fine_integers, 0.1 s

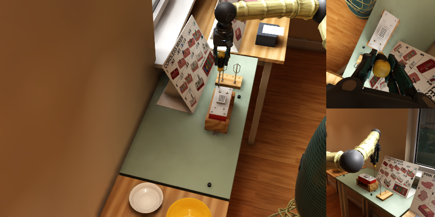R 632 -375 283, -2 5 -100, 93 36 0, 31. Base. Camera 286 888 1393, 31 -60 -74, -91 -42 -4
63199,-37473,28294,-17464,-25538,-509,3075,0,0,0

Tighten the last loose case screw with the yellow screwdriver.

63190,-37480,28285,-11290,-28692,-396,2154,6,3,2
